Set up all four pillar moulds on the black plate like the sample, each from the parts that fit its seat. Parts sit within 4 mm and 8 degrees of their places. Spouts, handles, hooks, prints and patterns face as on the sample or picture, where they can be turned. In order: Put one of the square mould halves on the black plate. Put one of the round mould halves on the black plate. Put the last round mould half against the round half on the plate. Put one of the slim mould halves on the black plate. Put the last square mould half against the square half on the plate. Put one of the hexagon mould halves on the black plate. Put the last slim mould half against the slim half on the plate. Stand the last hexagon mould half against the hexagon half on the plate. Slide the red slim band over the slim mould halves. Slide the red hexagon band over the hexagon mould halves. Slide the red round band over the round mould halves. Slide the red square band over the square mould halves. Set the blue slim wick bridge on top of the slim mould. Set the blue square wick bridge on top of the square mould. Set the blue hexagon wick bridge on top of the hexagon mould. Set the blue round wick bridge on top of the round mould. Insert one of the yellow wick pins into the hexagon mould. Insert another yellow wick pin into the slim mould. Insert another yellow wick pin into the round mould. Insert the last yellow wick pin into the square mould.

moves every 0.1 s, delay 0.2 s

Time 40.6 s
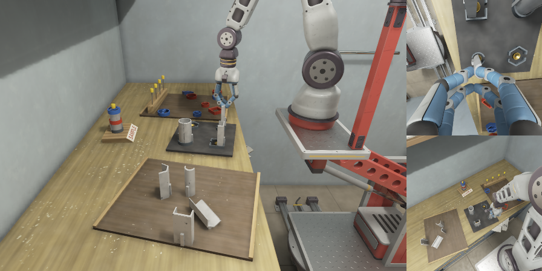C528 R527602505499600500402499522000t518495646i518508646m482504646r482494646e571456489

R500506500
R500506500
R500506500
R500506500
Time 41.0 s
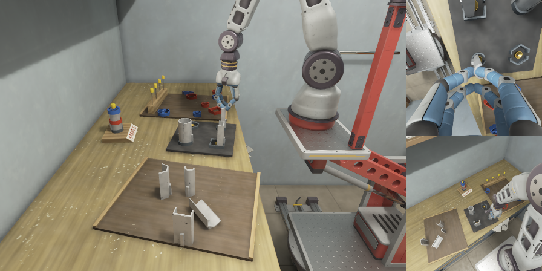C528 R527604505498600500403498524000t518495646i518508646m482504646r482494646e569457490

R500504500
hold
hold
Rt500513493i500479489m500480489r500519489
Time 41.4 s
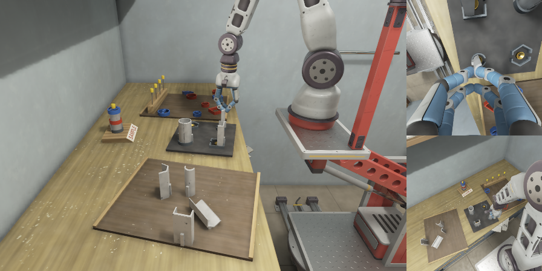C528 R527606505498600500403498524000t518495646i518508646m482504646r482494646e567458491

R500499500t500505497i500491496m500491496r500508496
Rt500499500i500500501m500500501r500500501
R500499500i500501500m500501500r500499500
R500498500
R500495500t500500499i500501499m500501499r500500499
R500491500t500498499i500502499m500502499r500499499
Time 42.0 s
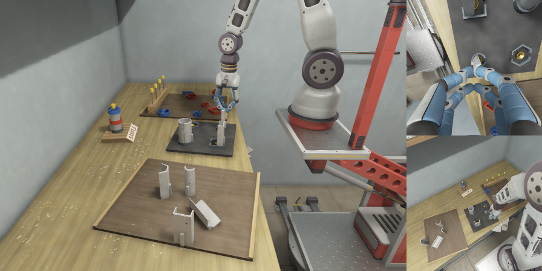C528 R527606505498600500403498524001t518492646i518509647m482506647r482492647e567458491

R500487498t500494500i500506500m500507500r500495500
R498485492500498500500t500490500i500509500m500510500r500492500
R496486483500495500500t500492501i500507501m500509501r500492501
R492492470500491500500i500503501
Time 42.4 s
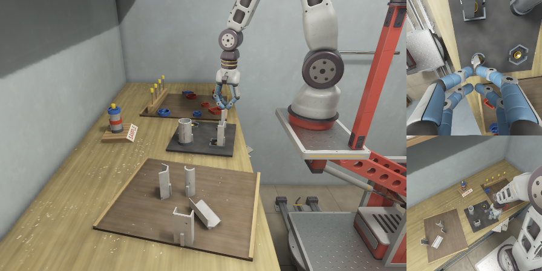C528 R527602505498600500403498524008t518489646i518513646m482509646r482489646e571456489

R489497458500487500500i500501500
R486501449500484500500m500502500
R485501445500483500500
R484502444499483499500
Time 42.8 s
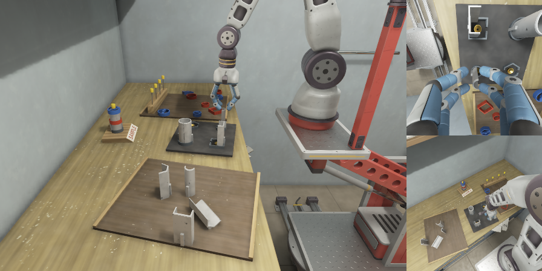C528 R524599491498600500400498510019t518483646i518518647m482516647r482483647e574455484

R485501443499482499500
R485501443499482500500
R485501443499482500500
R484502443499483500500
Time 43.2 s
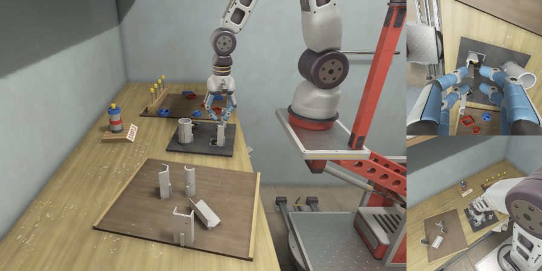C528 R518599469499600500401499485019t518482646i518518646m482518646r482483647e569456475

R484501443499483500500
R485501443499483500500
R485501444499482500500
R485501443500482500500
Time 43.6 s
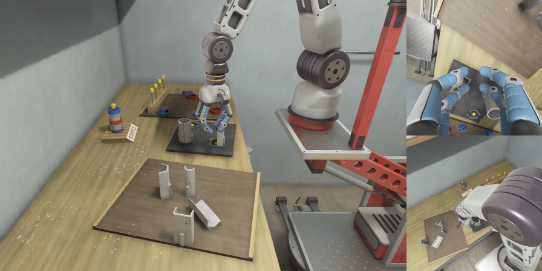C528 R512600446499600500407499462019t518482646i518518646m482518646r482483647e564459465

R484501443500483500500
R485501443499483500500
R485501444499483500500
R485501444499482500500
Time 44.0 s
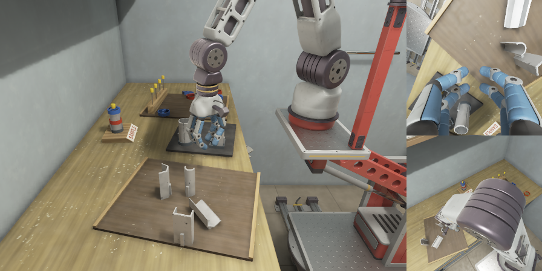C528 R506600423499600500419500441020t518482646i518518646m482518646r482483647e559463453

R484501444500482500500
R485501444500482500500
R485501444500483500500
R485501444499483500500
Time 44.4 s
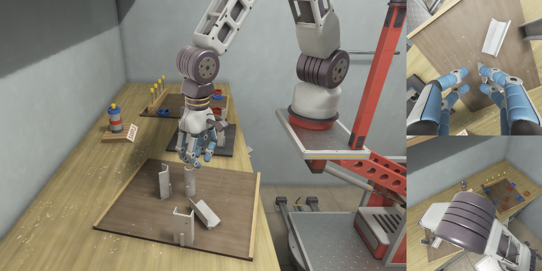C528 R500600400500600500437500423020t518482646i518518646m482518646r482483647e554469442

R485501444499483500500
R486501446500483500500
R486501449500484500500
R488501457500487500500
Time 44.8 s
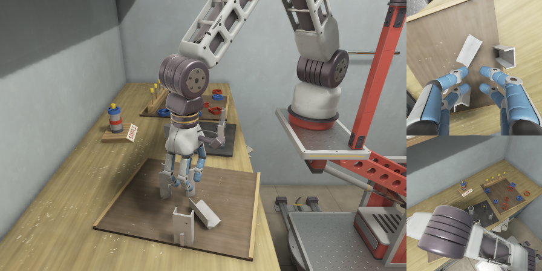C528 R494601377500600500457500410020t518482646i518518646m482518646r482483647e550478429

R491501466499490500500
R494500477499493500500
R496500486500495500500
R498500493
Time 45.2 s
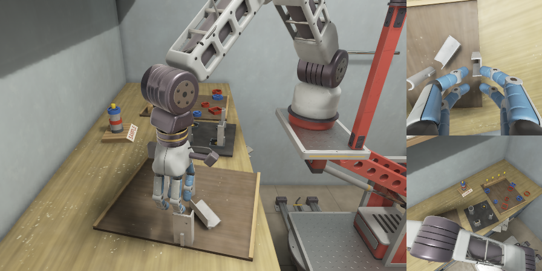C528 R489601361500600500473500404020t518482646i518518646m482518646r482483647e546488419

hold
hold
hold
hold
hold
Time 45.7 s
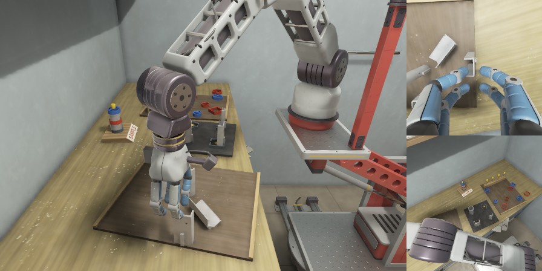C528 R489601358500600500476501403020t518482646i518518646m482518646r482483647e546491417

hold
R500508501t500503500i500497500m500497500r500504500
R499515501499500500500t500504500i500496500m500495500r500505500
R499518501t500504500i500496500r500505500
R500513500t500504500i500496500m500495500r500505500
R500508500t500504500i500496500m500495500r500505500
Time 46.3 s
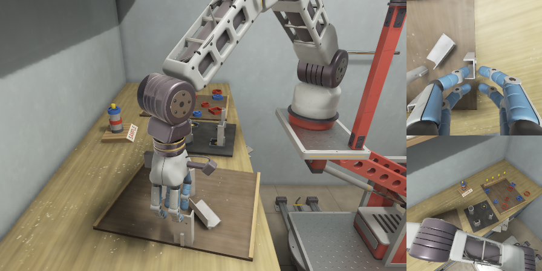C528 R489605359500600500476500403014t518485646i518515646m482515646r482486647e545492417

Rt500504500i500496500m500495500r500505500
R500500500t500504500i500495500m500495500r500506500
Rt500504500i500495500m500495500r500505500
Rt500504500i500495500m500495500
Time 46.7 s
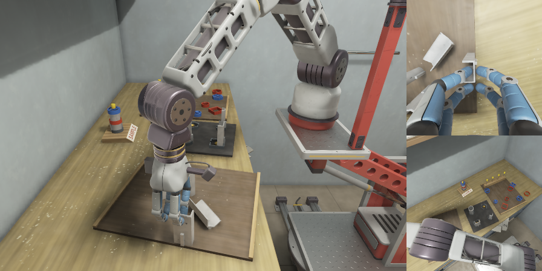C528 R488608359500600500476500403005t518490646i518511646m482509647r482491647e544493416

Rt500501500i500499500m500498500r500502499
Rt500506497i500491496m500491495r500511495
Rt500512493i500482490m500482490r500520489
Rt500516491i500476486m500476486r500525485
hold
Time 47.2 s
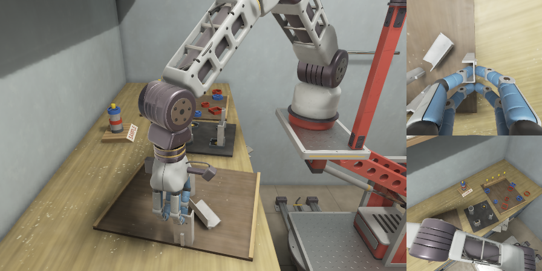C528 R489608359500600500476500403000t518492647i518508647m482507647r482494647e544493416

Rr500524486
R500496501
R500490502500501500500
R501481508500503500500
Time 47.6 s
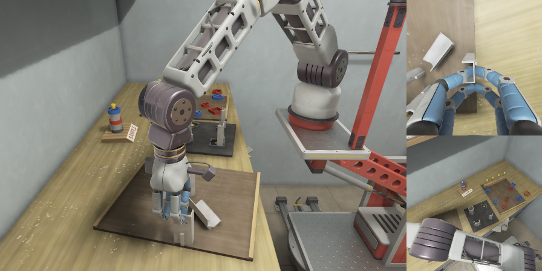C528 R489608359500600500476500403000t518494646i518507646m482506646r482496646e544493416

R504472517500506500500
R506467527500510500500
R507467533500513500500
R508470540500515500500
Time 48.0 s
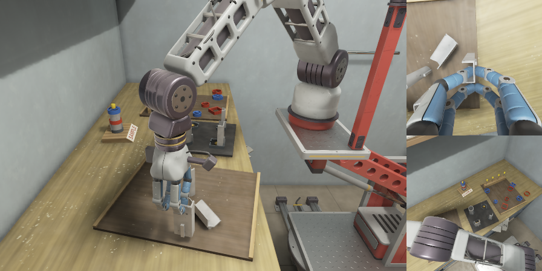C528 R489601362500600499472499404000t518494646i518507646m482506646r482496646e546488419

R509470546501517500500
R510473549501517500500
R509476547500517499500
R509482546500517499500
